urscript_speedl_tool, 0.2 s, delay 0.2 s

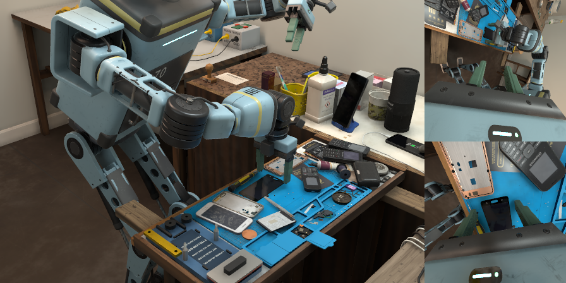R 172 744 1205, 2 100 3, 73 1 -68, 81. L 238 446 1451, -29 69 -66, -47 -70 -53, 41. Base. Camera 1535, 0 47 88, 100 0 0

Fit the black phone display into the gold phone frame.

speedl(in_tool([-0.001, -0.001, 0.018, 0.00, 0.00, 0.00]), a=5) # right
rq_move(67) # right
speedl(in_tool([0.000, 0.000, 0.000, 0.00, 0.00, 0.00]), a=5) # left
rq_move(161) # left
set_base([0.000, 0.000, 0.00])
